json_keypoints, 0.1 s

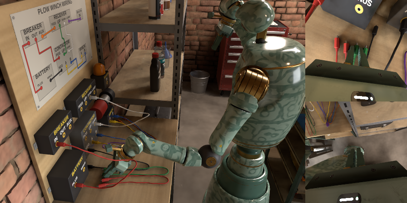R 264 -105 418, 32 12 -94, 35 -94 0, 6. L 544 519 16, 57 30 -77, 46 -89 0, 14. Base. Camera 64 1118 794, 35 -79 -50, -92 -40 0
{"right": {"points": [225.0, -119.5, 530.7, 259.3, -92.8, 418.1, 268.3, -117.3, 418.1]}, "left": {"points": [475.4, 483.5, 107.6, 551.6, 504.3, 15.7, 536.0, 534.1, 15.7]}, "base": [0.0, 0.0, 0.000]}

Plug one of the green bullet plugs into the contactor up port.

{"right": {"points": [225.2, -119.4, 530.7, 259.2, -91.9, 418.0, 268.9, -118.2, 418.0]}, "left": {"points": [474.9, 483.2, 109.1, 547.8, 510.0, 17.2, 538.6, 527.7, 17.2]}, "base": [0.2, 0.0, 0.000]}
